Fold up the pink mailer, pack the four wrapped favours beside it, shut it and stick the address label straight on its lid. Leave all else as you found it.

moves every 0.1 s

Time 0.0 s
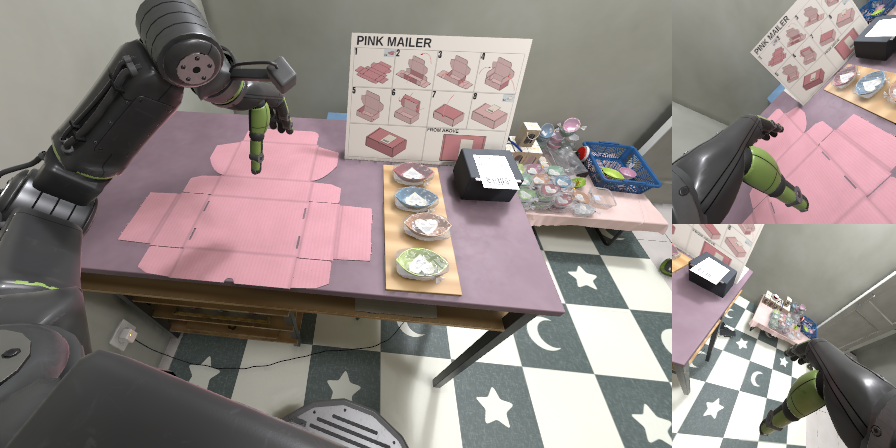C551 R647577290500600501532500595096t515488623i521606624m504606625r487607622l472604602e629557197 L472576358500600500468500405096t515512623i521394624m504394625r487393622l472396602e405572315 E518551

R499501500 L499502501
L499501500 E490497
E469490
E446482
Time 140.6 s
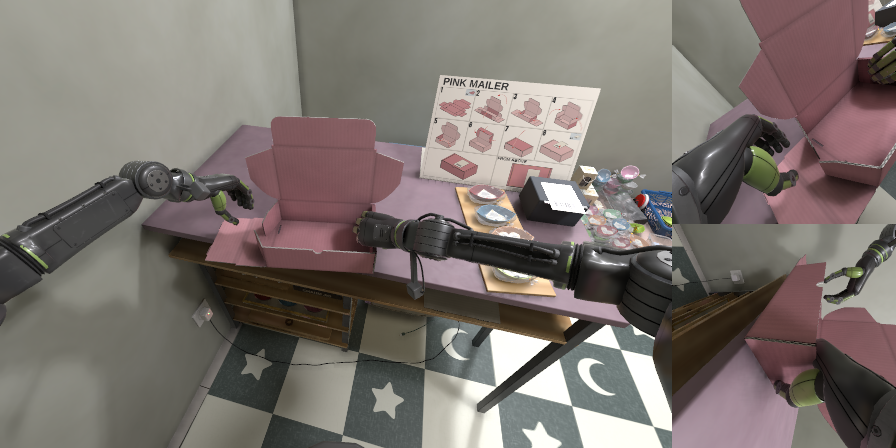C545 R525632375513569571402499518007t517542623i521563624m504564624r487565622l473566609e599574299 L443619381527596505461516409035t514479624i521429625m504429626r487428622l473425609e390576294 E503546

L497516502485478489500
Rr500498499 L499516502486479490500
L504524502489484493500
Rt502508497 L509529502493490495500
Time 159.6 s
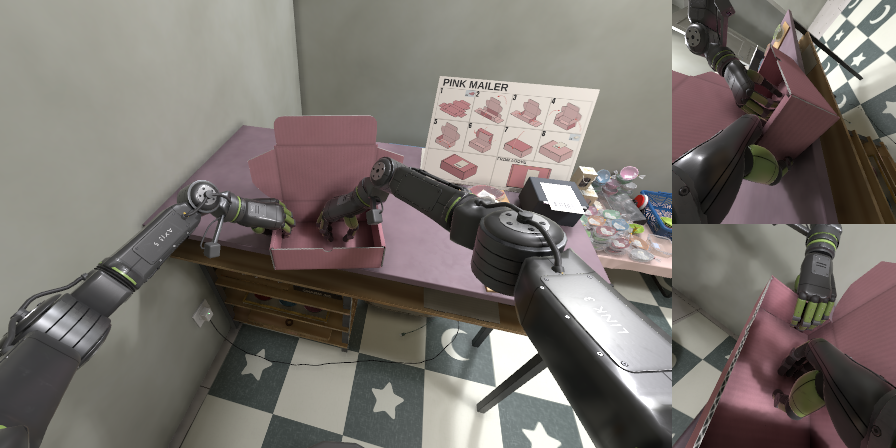C545 R503635377499600501402499521024t514528622i521564623m505571624r487574622l473577609e558572314 L463636380509592538401512494004t516458622i522440623m505438623r488437621l473435609e409596298 E503546

L501501503512498503500t501480491i499503499m499500500r500504499
L502500503510498504500t501485494i499501500m499500501r500504499l501505499
L502499504507499504500t500489496i500500501m500500501l501506499
L502500504509499504500t499491497i500499501
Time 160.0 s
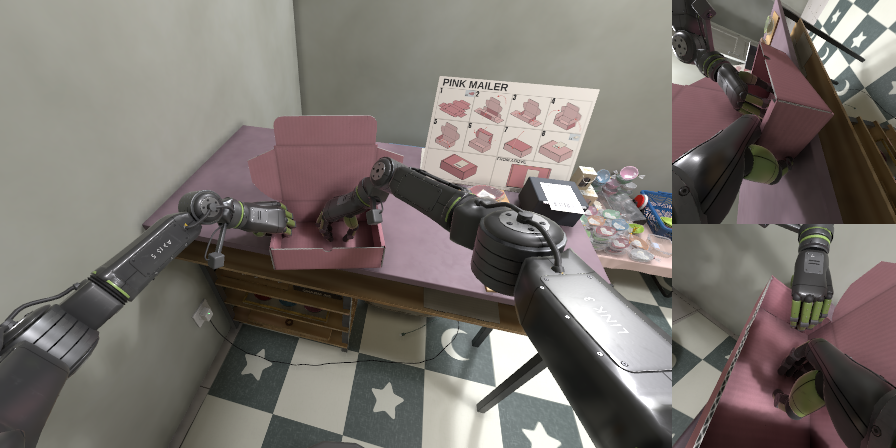C545 R503635377499600501402499521024t514528622i521564623m505571624r487574622l473577609e558572314 L463635380502586551400506494006t517459623i521438624m504436625r488436621l473436609e406597295 E503546

L502502504513498505500t499492497m500499500
L502504503515498505500t498493497i500499500m500501499r500503499
L501506503515499504500t500489496i500503499m500502499r500501500l499501500
L501510503513500503500t499490497
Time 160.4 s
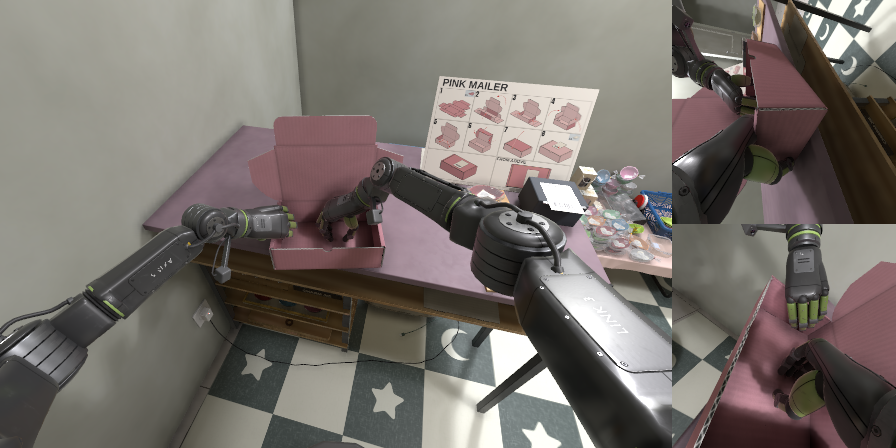C545 R503635377499600501402499521024t514528622i521564623m505571624r487574622l473577609e557572315 L463634381495574568400501493006t518459623i521438624m504437624r488437621l473437609e403599291 E503546

L500515502510500502500
L500520501i500501500l500501500
L499524501504501502500t498490496
L499527501
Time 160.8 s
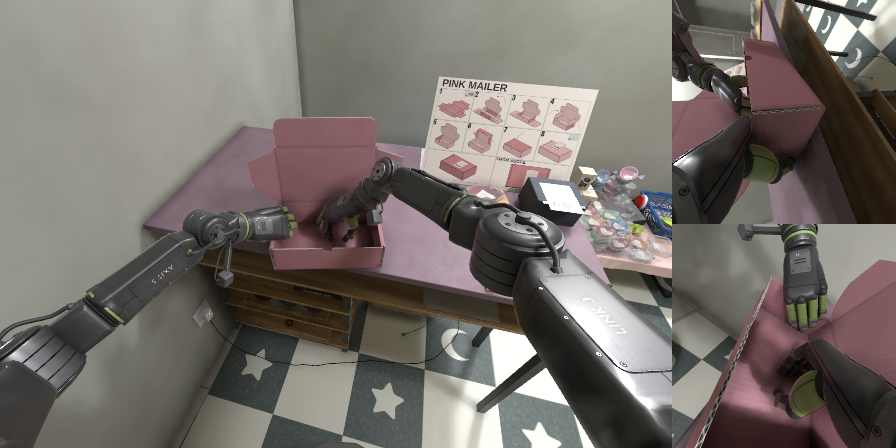C544 R502636378499600501402499521024t514529622i520565623m504571624r487574622l473577609e557573315 L463634382495570571400501492007t518460624i521439624m504438624r488437621l473438609e402600290 E503546

L499529501r500501500
L499530501
R503519507 L498529501504501502500t498490497
R509511513499498498500 L498524501r500501500
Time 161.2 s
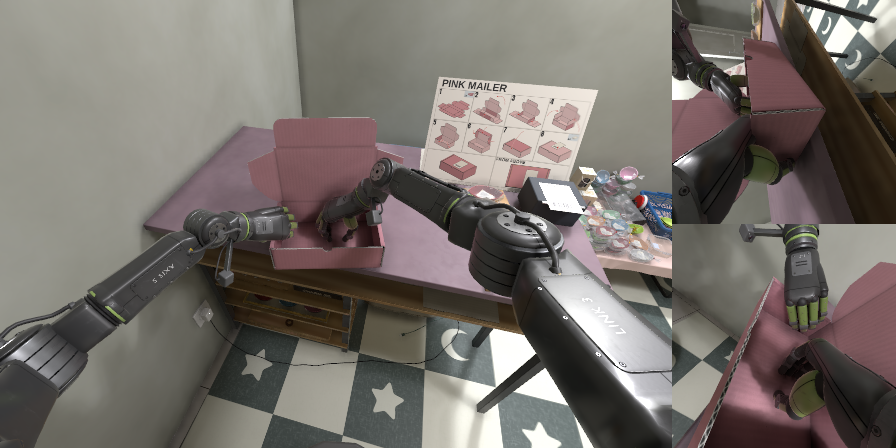C544 R502635377499600501402498519027t512527622i520567624m504572624r487574622l473577609e557573316 L463635382495571570400501492007t517461624i521439624m504438624r488438621l473438609e402600291 E503546

R516501518499497498500 L498518501
R515493519i501505501 L498513502
R510487517500501499500 L498508502
R506491514t500498500i500501500m500501500 L498507502
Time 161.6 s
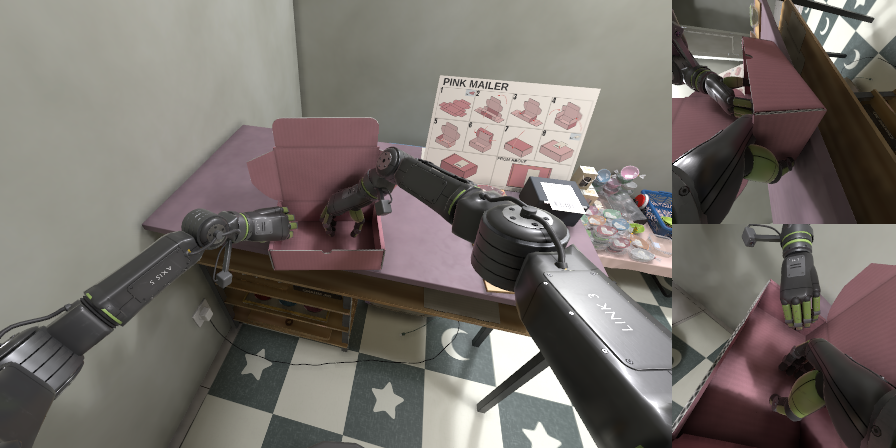C545 R506631378500600500401500516038t515521624i521573625m504574625r487574622l473577609e557570314 L463634380495570571400500493006t516459624i521438625m504437624r488437622l473438609e402600288 E503546

Ri500501500 L499508502r500502499
R501502509
hold
R501499507t500504500i500496500m500496500r501495500l499495500e525487501 Lt500488496i500503499
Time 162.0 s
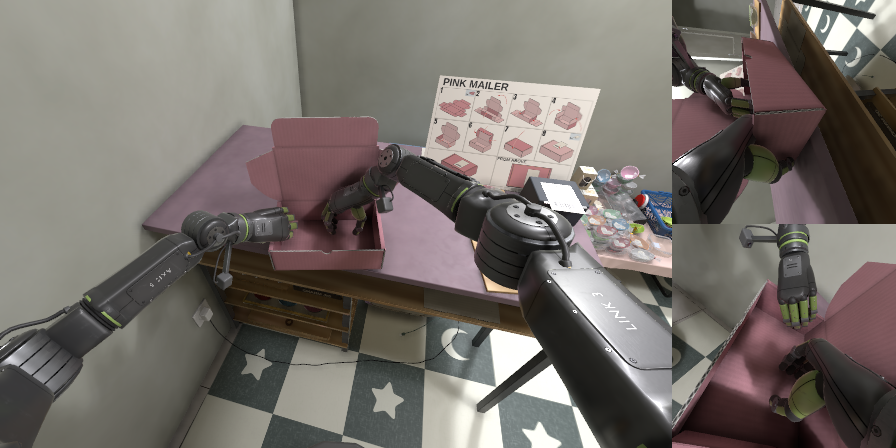C545 R506630378500600501401500517040t515519624i521574625m504574625r487574622l473577609e558569315 L463634380495569572400500493006t516459624i521438625m504437624r488437622l473438609e402601288 E503546

R508481501499504500500e548473499 Lt501478490i499509497m500504499r500503499
R519462496499510500500i500496500m500496500l500495500e569460496 Lt503470484i499514494m500507497r500504499l500501500
R530455490499517500500t500500501i500500501m500500501r500498500e578450487 L499506502l500502500
R534457485499522501500t501507499i500496499m500499500 L499503503t503470484m500508497r501505498
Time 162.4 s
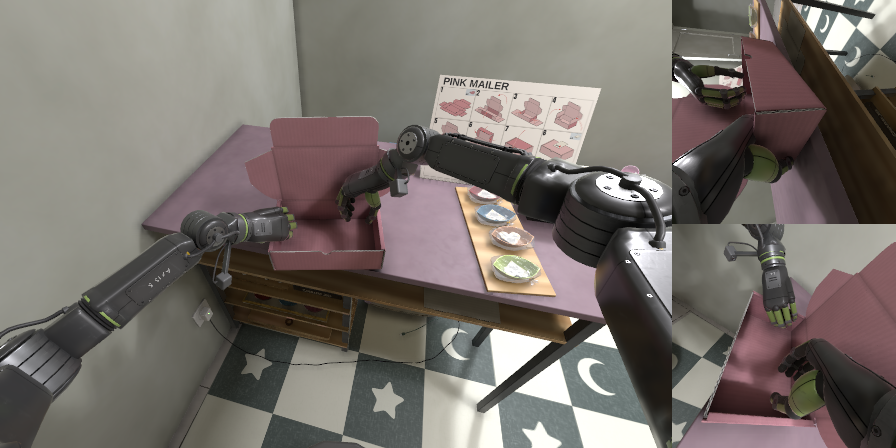C545 R516614374501600500406501535033t515523624i521570626m504571625r488569622l473571609e577558313 L463634380495569573400499493004t516458623i521439624m504438624r487438621l473438609e401601287 E503546

R531458486500524503500t500502500i500498500m500498500 L502502509501502500500i500514495l500503499
R526462488501524503500t501510498i500493499m500496499 L505503514500505500500
R515462498504524506500t500498500i500501500m499500500e534451474 L506503517500506500500r500503499l500501500
R503464508507523508500t500498501m499500500 L507504518500506500500
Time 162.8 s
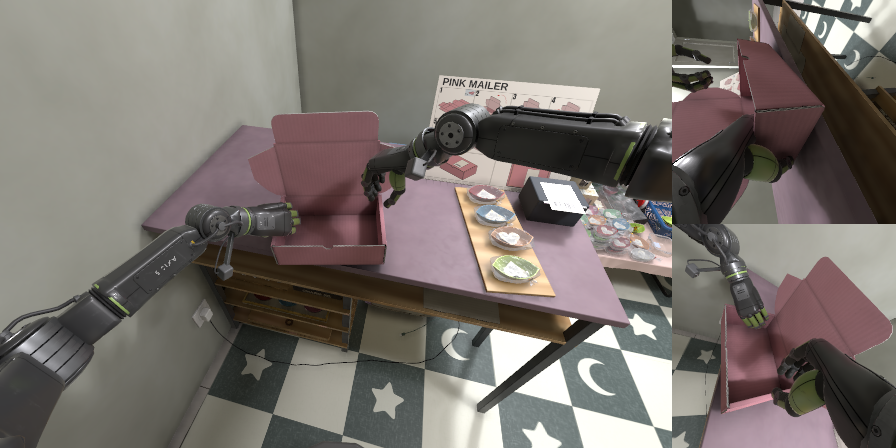C545 R524598370496600505422494563022t516530623i521565625m504568625r488569622l473571609e596540304 L465633384499568573400499499004t517457623i521439624m504438624r488438621l473439609e404599291 E503546

R497466514508523510500 L506505518500507500500
R494466516509522511500e508465484 L506504519501507500500
R492467515510522511500e508477487 L506505518501506500500
R491466516510522511500 L506505519501506500500
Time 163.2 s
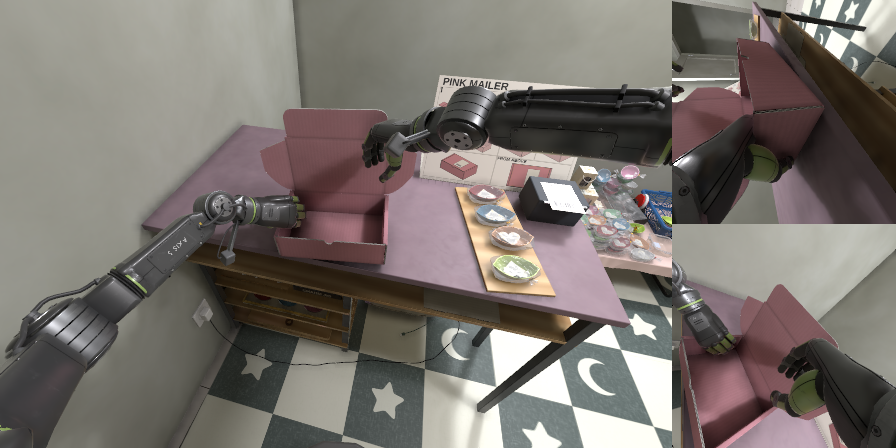C545 R521581375485596524453471584028t515526625i521569625m503569625r488569622l473571609e597529301 L469633391507569572401499510004t517457623i522439624m504438624r488438621l473439609e410598297 E503546

R491465517510523511500 L506505519501506500500
R492466518511523511500 L505506519501505500500
R492468520513521511500 L503509514501503500500
R491470523515518512500e494501504 L500511508
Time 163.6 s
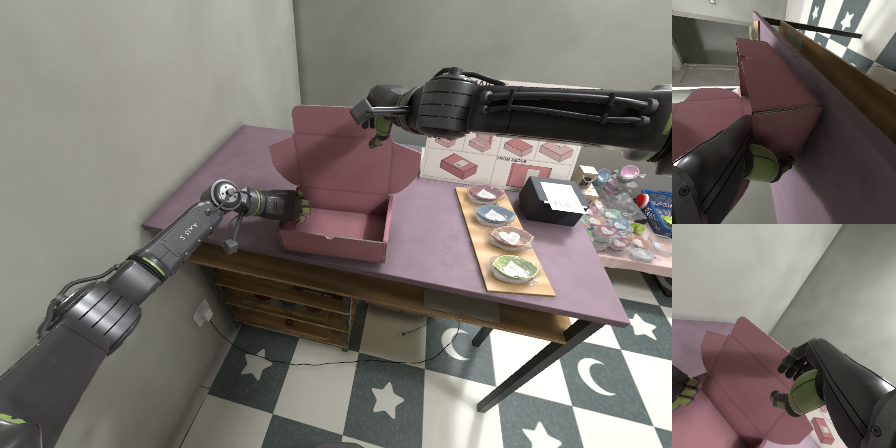C545 R518565383481586547487451586028t515526625i521569625m503569625r488569622l473571609e595530302 L472634395512570570401499517004t517457623i522439624m504438624r488438621l473439609e417596303 E503546

R490475528518514512500e493506506 L498511505
R490478533521510512500e492516509
R490481537522508512500e490520510 Lt501471484
R491484536521507511500e487520510
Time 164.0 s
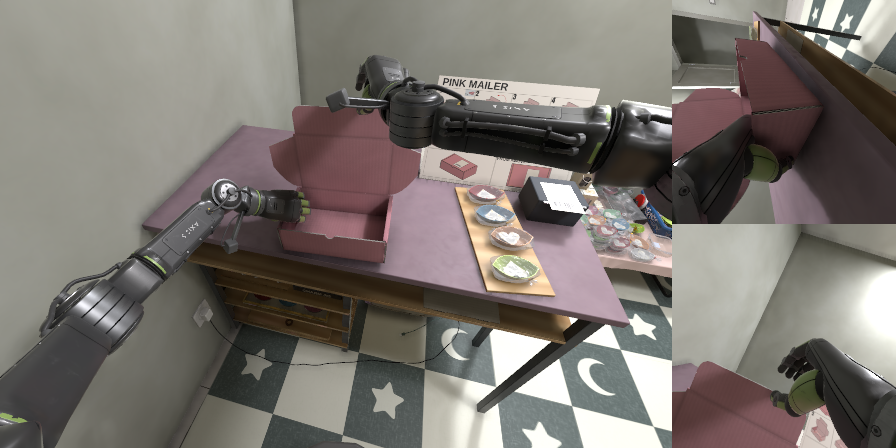C545 R514554397476564573510427567028t515526625i521569625m503569625r488569622l473571609e588538308 L472634395512571570401499517004t517457623i522439624m504438624r488438621l473439609e418596304 E503546

R494491523514505507500e493511505
L498509505
hold
R500503503
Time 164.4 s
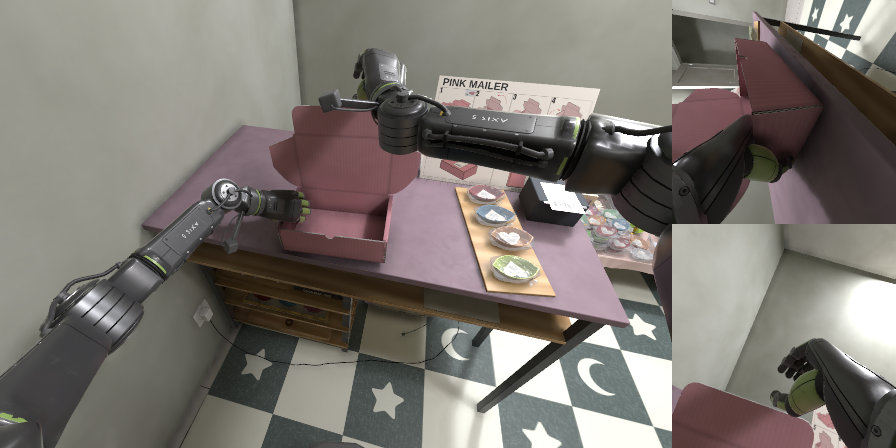C545 R513552401476556579515422560028t515526625i521569625m503569625r488569622l473571609e584542310 L472634396511571570401499517003t517457623i522439624m504438624r488438621l473439609e418596304 E503546

R500505504 Lt500474487i499513495m501507497
R498513506500499500500 L499509506504499499500t499480491i499510497m501505498r500502500
R497521507500498500500 L499509506504497499500t498483493i499508498l501500500
R497526507500498500500 Lt497486494i499506498m500504499
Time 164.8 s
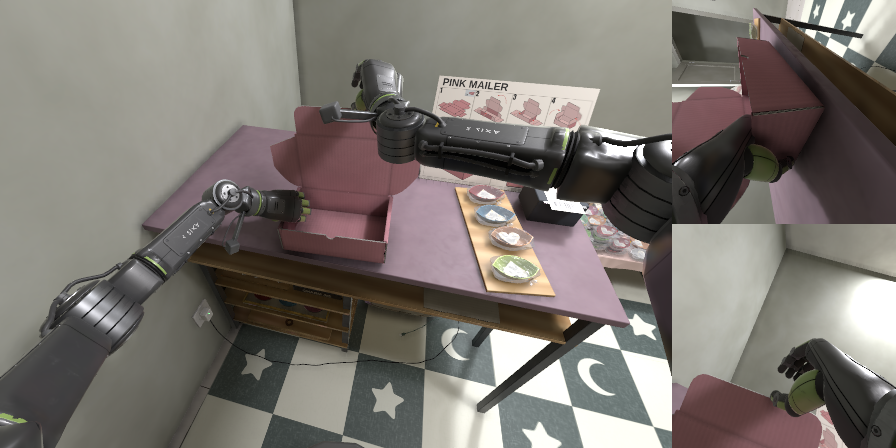C545 R512557402475556579514422560028t515526625i521569625m503569625r488569622l473571609e584545311 L472634396510571570401500515004t517458624i521439624m505438624r487438622l473438610e418596304 E503546

R497526507501498500500e506507498 L498509506t497487495m500503499
R497526507501498500500 Lt497488495i499504498m500502499l500501499
R498525507500498500500 Lt497489496i499504499
R499516506 Lt496490496i500503499
